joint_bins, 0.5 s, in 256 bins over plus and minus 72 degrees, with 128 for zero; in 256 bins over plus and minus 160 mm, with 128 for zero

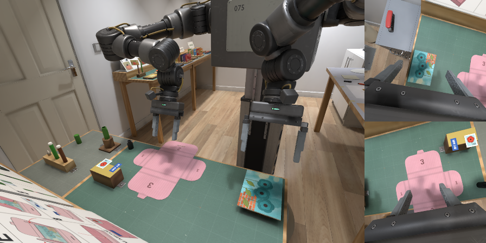R joints 81 32 -102 132 -82 -41 -1, 447 -191 927, 41 8 -91, 19 -98 0, 70. L joints 104 5 -124 136 -76 -29 51, 426 147 969, 42 7 -91, 17 -99 0, 110. Torso joints 799. Camera 839 213 1265, -69 -56 -46, -59 80 -8

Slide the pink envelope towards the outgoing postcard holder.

128 128 128 128 128 128 128 162 128 128 128 128 128 128 128 255 94
